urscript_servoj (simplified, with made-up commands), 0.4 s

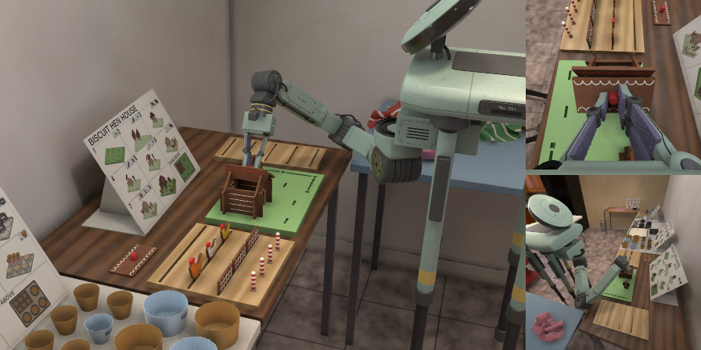R joints 61 77 -56 116 -65 97 -31, 624 52 129, -2 58 -82, 100 3 0, 16. Torso joints 556. Base. Camera 57 1610 926, 29 -85 -45, -95 -33 1
servoj([1.0636, 1.3505, -0.9696, 2.0283, -1.1330, 1.6951, -0.5401])
rq_move(220)
set_torso([0.556])
set_base([0.000, 0.000, 0.0000])

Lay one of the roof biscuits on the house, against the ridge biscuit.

servoj([1.0638, 1.3483, -0.9716, 2.0311, -1.1354, 1.6930, -0.5390])
rq_move(205)
